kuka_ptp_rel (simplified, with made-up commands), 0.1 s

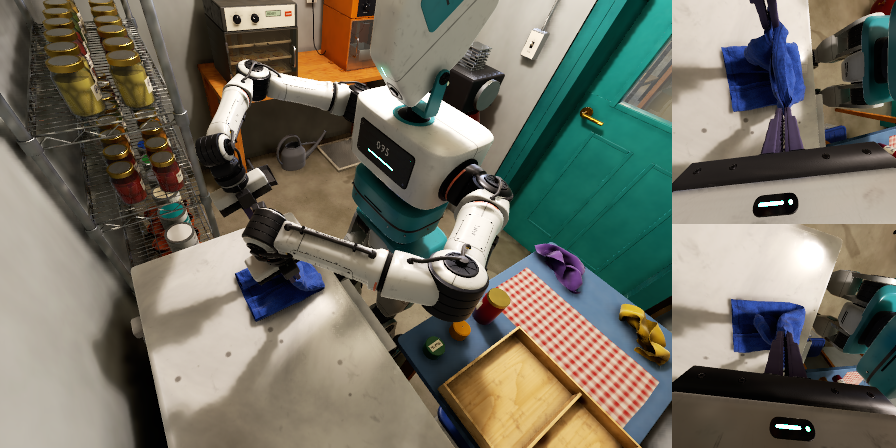R joints 104 25 -103 83 -56 84 -35, 446 -64 1010, -27 22 -94, -96 -1 27, 4. L joints 102 28 -99 84 119 -89 -35, 448 93 1009, -27 -17 -95, -96 1 27, 4. Torso joints 382. Base. Camera 634 464 1646, -42 -53 -73, -83 54 9

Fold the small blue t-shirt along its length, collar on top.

R: PTP_REL {A1 0.53, A2 0.57, A3 0.70, A4 1.67, A5 -0.11, A6 -0.45, A7 -0.47}
R: GRIP(0.0)
L: PTP_REL {A1 1.48, A2 1.18, A3 -0.62, A4 2.36, A5 0.53, A6 0.96, A7 0.76}
L: GRIP(6.1)
